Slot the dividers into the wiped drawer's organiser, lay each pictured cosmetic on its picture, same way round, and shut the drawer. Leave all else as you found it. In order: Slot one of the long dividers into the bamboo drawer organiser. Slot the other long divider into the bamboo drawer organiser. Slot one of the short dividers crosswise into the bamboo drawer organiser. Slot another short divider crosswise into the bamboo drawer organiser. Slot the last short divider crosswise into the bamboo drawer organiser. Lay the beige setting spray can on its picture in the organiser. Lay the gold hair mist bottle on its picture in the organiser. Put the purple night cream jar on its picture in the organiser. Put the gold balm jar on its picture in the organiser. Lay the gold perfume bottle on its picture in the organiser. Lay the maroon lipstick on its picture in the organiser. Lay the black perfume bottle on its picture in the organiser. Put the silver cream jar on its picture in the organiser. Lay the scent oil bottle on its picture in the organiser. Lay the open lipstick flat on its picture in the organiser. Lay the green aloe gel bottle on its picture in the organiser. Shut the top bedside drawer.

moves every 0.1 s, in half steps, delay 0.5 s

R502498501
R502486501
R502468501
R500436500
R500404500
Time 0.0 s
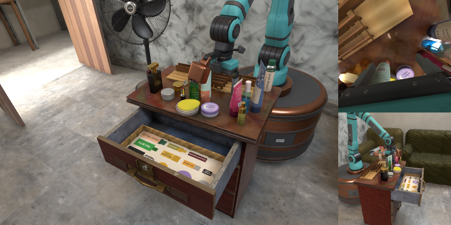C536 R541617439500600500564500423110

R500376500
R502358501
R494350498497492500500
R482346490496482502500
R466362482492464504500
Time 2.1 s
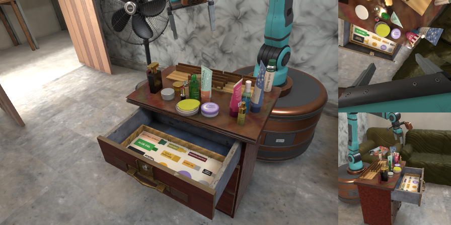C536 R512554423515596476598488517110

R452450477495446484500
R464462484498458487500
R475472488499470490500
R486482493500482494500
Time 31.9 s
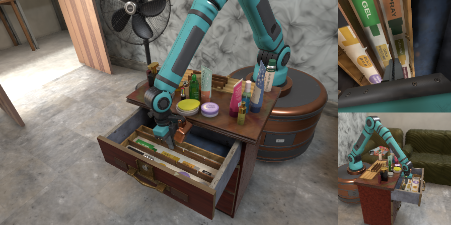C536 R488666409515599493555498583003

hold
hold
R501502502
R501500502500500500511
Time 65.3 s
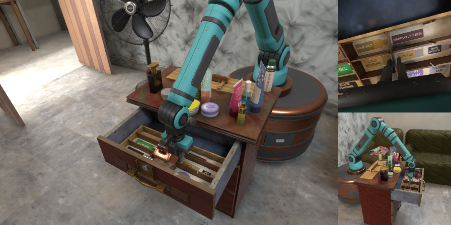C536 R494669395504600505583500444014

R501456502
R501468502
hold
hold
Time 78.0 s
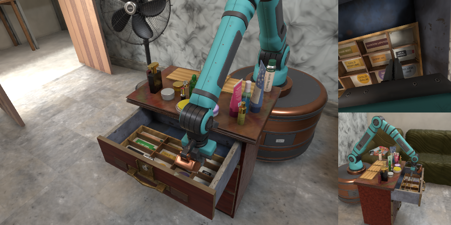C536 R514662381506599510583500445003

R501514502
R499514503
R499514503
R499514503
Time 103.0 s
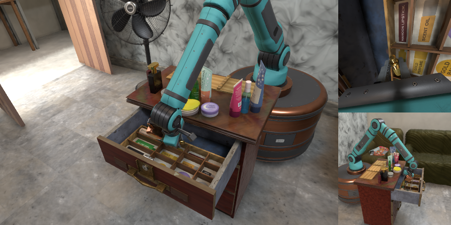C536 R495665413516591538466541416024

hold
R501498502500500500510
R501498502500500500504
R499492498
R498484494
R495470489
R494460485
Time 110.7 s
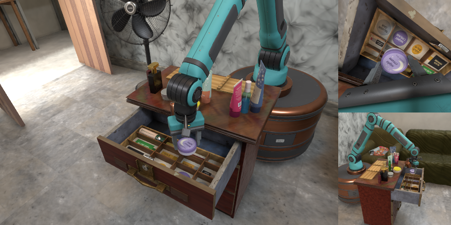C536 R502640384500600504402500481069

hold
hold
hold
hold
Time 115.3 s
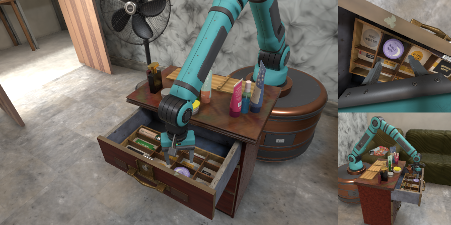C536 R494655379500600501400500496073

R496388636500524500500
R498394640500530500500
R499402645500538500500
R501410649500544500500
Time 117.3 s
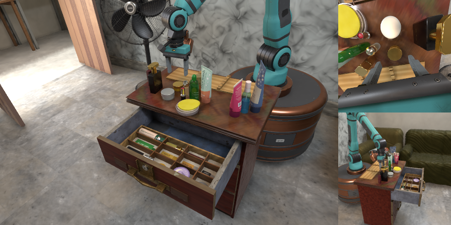C536 R498612472500600500414500551073

R502510499
R502524499500500500496
R502546499
R499562498500500500496
R500566500
R500562500500500500496
R502546499
R502534499
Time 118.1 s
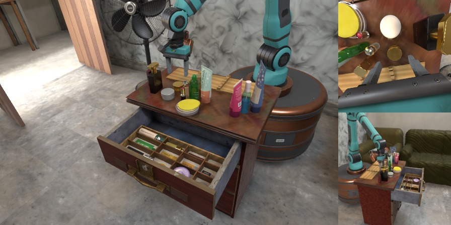C536 R498614472500600500414500550070

R502518499
hold
hold
R501498502500500500496
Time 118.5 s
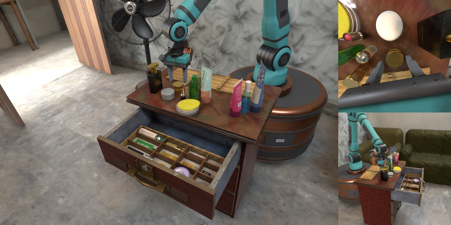C536 R498623471500600500414500550062

hold
R503498501500500500496
R502498499
R502498499498500501496
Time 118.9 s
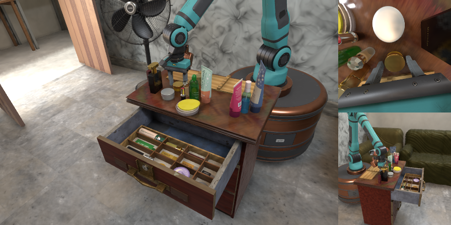C536 R498628471500600500414500550062

hold
R501498502500500500496
hold
hold
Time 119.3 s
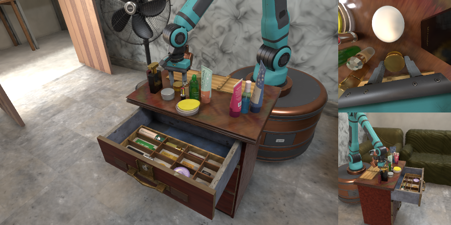C536 R498628472500600500414500550054

R502498499
hold
hold
hold
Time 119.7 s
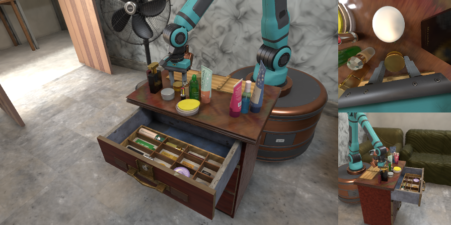C536 R498628471500600499414500550052

R501482502
R500462500
R497430495
R491402484
R482382464500498500500
R469376444
R454404413
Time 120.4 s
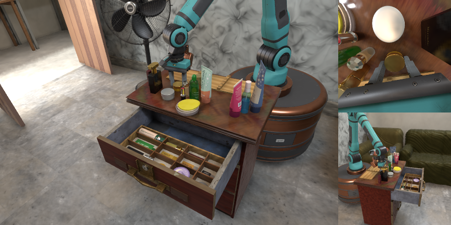C536 R498628471500600500414500550052

R444444387
R439496369498502501500
R439534362
R446558363498502501500
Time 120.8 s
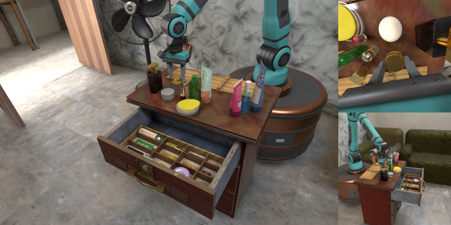C536 R496616470500600500414500550052

R454574365
R462586367498502501500
R468594370
R474600374
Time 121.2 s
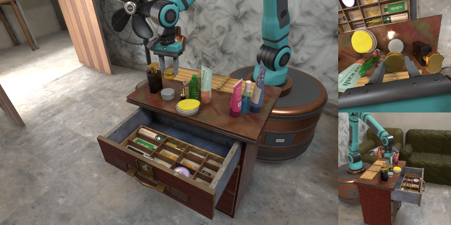C536 R488604454500600500413500550052

R479606378
R482610380
R487614384
R491612387
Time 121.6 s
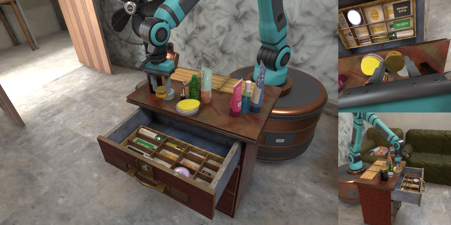C536 R480614433500600500414500551052

R493608395498502501500
R494598408
R496582423
R496558444
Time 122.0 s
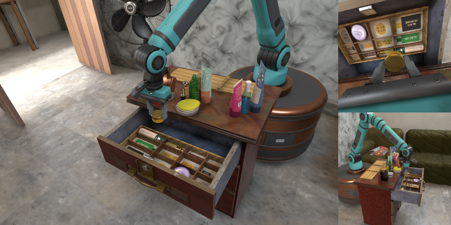C536 R476631413500600500414500551052

R499538463
R499520479
hold
hold
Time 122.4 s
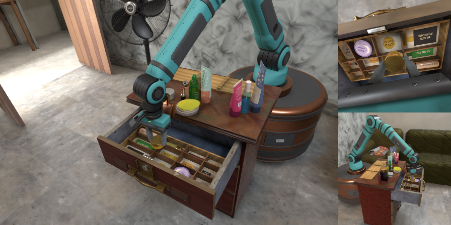C536 R475646398500600500414500552052

hold
hold
hold
hold
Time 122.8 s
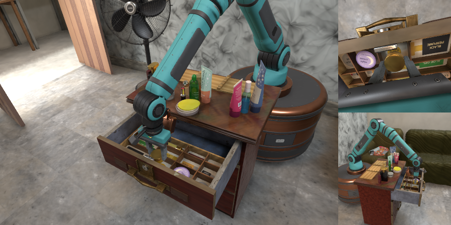C536 R474656388500600499415500552052

hold
R502510503502500499500
R500522504
R500538504
R500546504
R501546502
R501544502
R500534500
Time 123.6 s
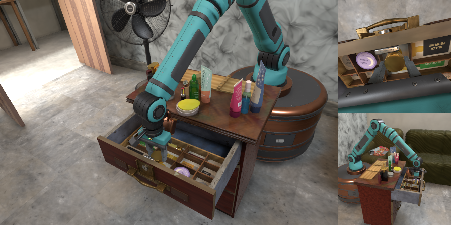C536 R474657388500600499415500552052

R501522502
R500510500
hold
hold
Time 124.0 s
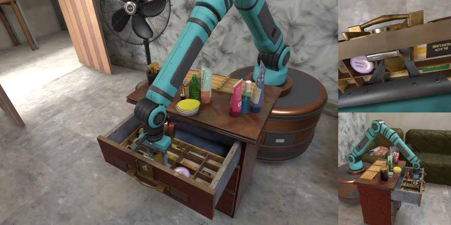C536 R474663389500600500415500552052

R500498500500500500510
R501498502500500500504
R501496502
R501486502
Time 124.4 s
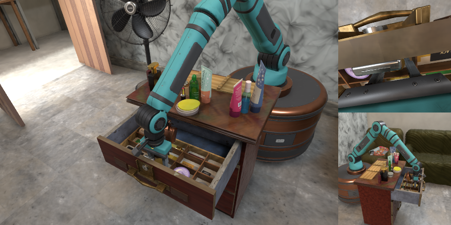C536 R474669389500600500415500552052

R500474500
R500460500
R500450500
R501454502
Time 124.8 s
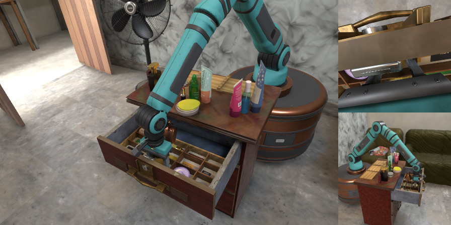C536 R474669389500600500415500552058

R501464502
hold
hold
hold
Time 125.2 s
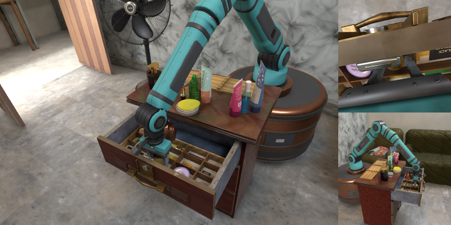C536 R474667389500600500415500552056

hold
hold
hold
hold
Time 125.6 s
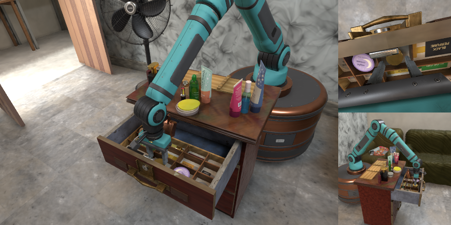C536 R474661389500600500415500552056

R503480510498500501500
R505460520497500502500
R508428540493498504500
R511402557491498505500
R517380574488496507500
R521366585486496508500
R526362594483494510500
R531362596481494511500
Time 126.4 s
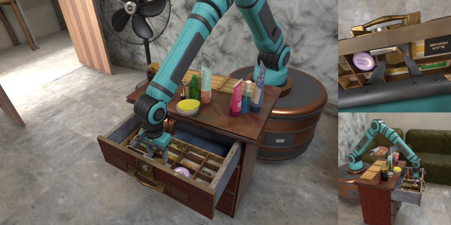C536 R474659390500600500415500552056

R535366600477492513500
R539368602476490514500
R545374607472486515500
R552380611467484515500
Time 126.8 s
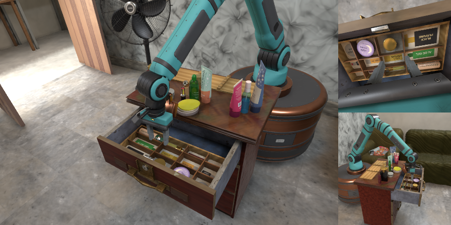C536 R476642399496600494414500551056

R561392615463480516500
R568402618459478517500
R577418619454474519500
R587432622449472519500
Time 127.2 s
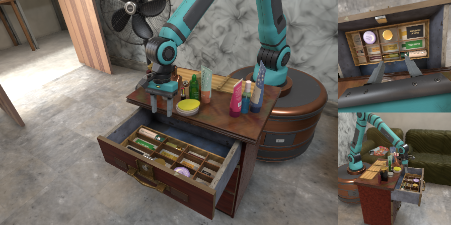C536 R481621415490598482412500547056

R591456620444468516500
R593476619444466514497
R591506616445464511500
R585528614447464510500
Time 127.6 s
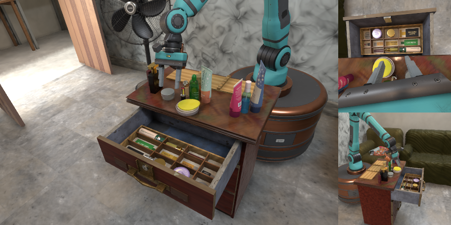C536 R490604432485591462407500538056

R575544602452466506500
R561550587458470505500
R545544565470476502500
R532534545480482501500
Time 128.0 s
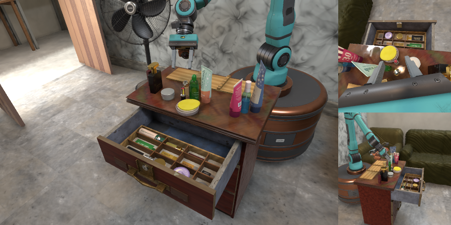C536 R504596451486575436403501522053

R518520526
hold
R506502504498498500500
hold
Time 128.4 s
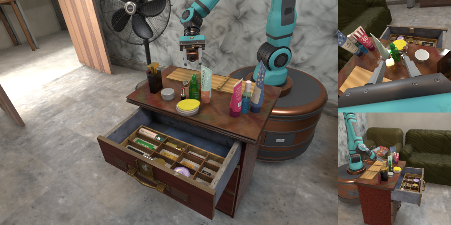C536 R516601468497555416400500504053

hold
hold
hold
hold
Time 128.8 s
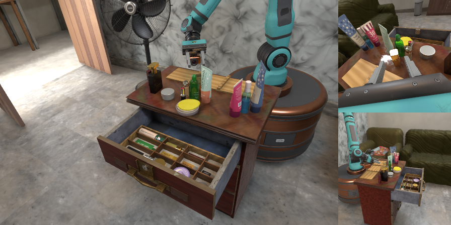C536 R519606474503547412400500497053

R502498498
hold
hold
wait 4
R500504488500500500497
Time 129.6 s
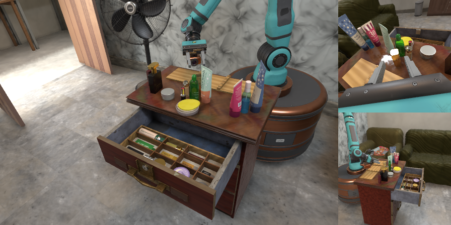C536 R520606474503547412400500496053

R501512476500502500496
R502524456500504500496
R504532444500506500500
R504534440502506500496
R503530444
R505522456500502500497
R502516468
R502508482
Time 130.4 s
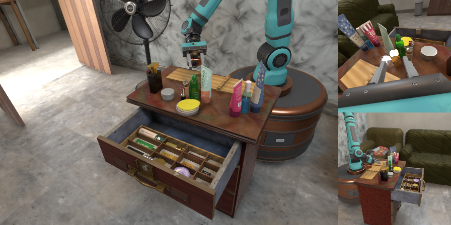C536 R520608471503547412400500497046

hold
hold
R502498498500500500496
hold
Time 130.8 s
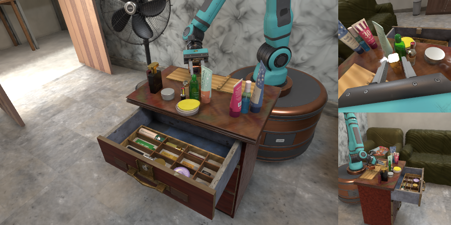C536 R520612463500547412400500499039

R502498500500500500496
hold
R502498500500500500496
hold
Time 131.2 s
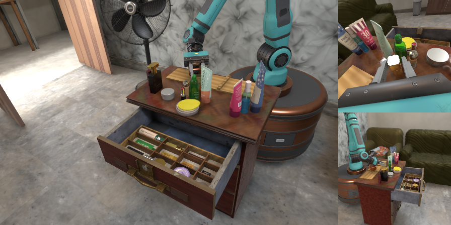C536 R520614460500547412400500500039

hold
hold
R502480500
R502458500502498500500
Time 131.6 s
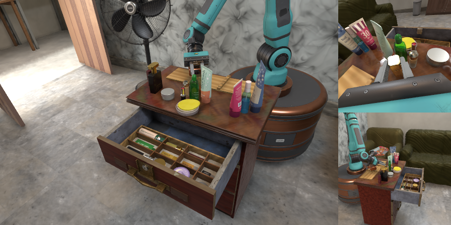C536 R520614460500547412400500500031

R502424498512490502500
R500394494522482502500
R496366490534472505500
R493352486540464506500
R482354474547456510500
R467370459551452513500
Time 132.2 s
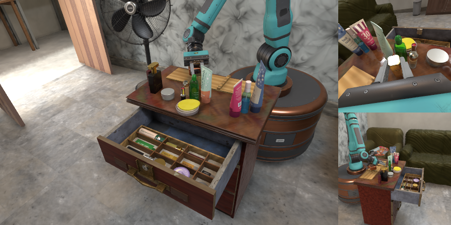C536 R520612460501547412400501500030

R447408435552448516500
R429450415551446520500
R419502396547446523500
R416542388544448525500
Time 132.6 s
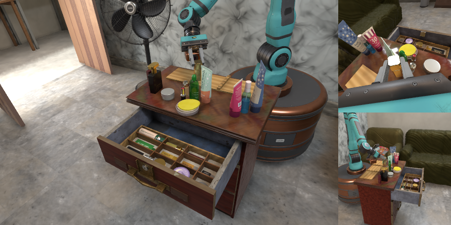C536 R520594458510560420401500487030

R422576387538454527500
R432598390535458527500
R446618397529464525500
R455630402524470524500
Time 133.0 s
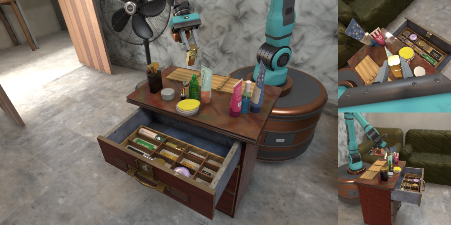C536 R513578450523580445408500461030

R464640411520474523500
R471646418519478521500
R478652425517480520500
R481654428515482519500
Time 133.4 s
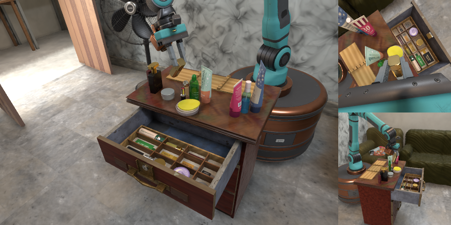C536 R501585435524592469420500440030

R486654431511484517500
R490650436510486515500
R493634445508490514500
R494614455507492512500
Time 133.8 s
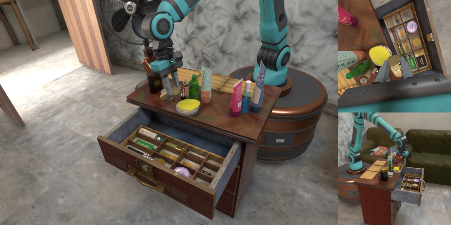C536 R493608418515598488433500426030

R496582466504494509500
R497556478503496508500
R498530487
hold
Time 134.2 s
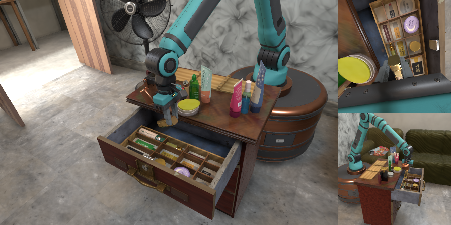C536 R490630408507600495440501420030

hold
hold
hold
R501496502
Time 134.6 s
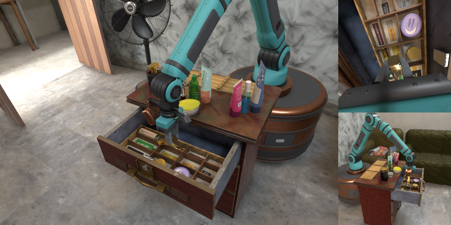C536 R489649400501600500444500417030

hold
R499494503
hold
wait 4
R501512502
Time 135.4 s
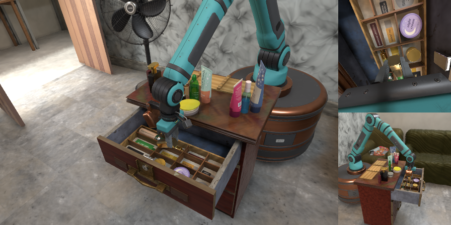C536 R489651399500600500444500417030

R500526500
R500544500
R500550500
R501550502
R501546502
R503538501
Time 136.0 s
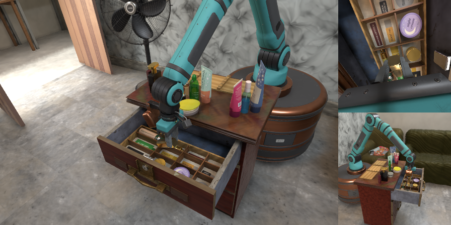C536 R489651399500600500444500417030

R504528499
hold
hold
hold
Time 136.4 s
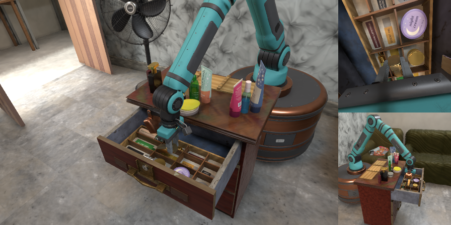C536 R488659399500600500444500417030

hold
hold
R501500502501500497510
R501500502501500497508
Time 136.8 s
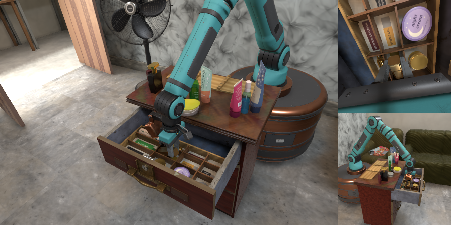C536 R489664399499600500444500417031

hold
hold
R500490500
R500480500
R500472500
